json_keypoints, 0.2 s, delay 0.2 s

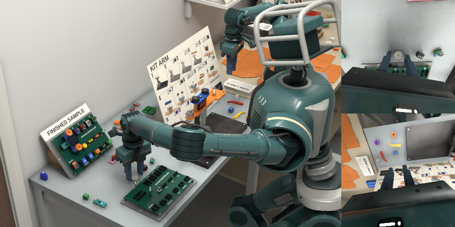R 263 -258 1001, 0 -1 -100, 23 97 -1, 25. L 500 217 824, 0 0 -100, -57 -82 0, 36. Base. Camera 60 1492 1935, 20 -81 -54, -97 -24 0
{"right": {"points": [262.6, -256.6, 1121.2, 257.7, -279.6, 1001.4, 267.8, -235.8, 1001.0]}, "left": {"points": [499.9, 216.9, 944.2, 484.5, 193.4, 824.2, 516.3, 239.6, 824.2]}, "base": [0.0, 0.0, 0.000]}

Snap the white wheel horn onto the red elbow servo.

{"left": {"points": [499.8, 216.9, 935.1, 484.6, 193.4, 815.1, 516.4, 239.5, 815.1]}, "base": [0.2, -0.1, 0.000]}
